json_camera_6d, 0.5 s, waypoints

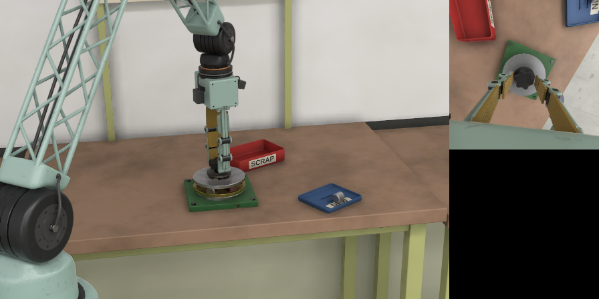R -16 26 2054, 3 93 36, 37 32 -87, 64. Base. Camera 871, -3 -93 -36
{"arm": {"position": [-0.016, 0.026, 2.054], "rotation": [0.930, -0.157, 0.333, 0.367, 0.320, -0.873], "gripper": 0.064}, "base": [0.000, 0.000, 0.000]}

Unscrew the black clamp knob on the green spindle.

{"arm": {"position": [-0.016, 0.026, 2.054], "rotation": [0.932, -0.155, 0.327, 0.360, 0.322, -0.875], "gripper": 0.044}, "base": [0.000, 0.000, -0.001]}
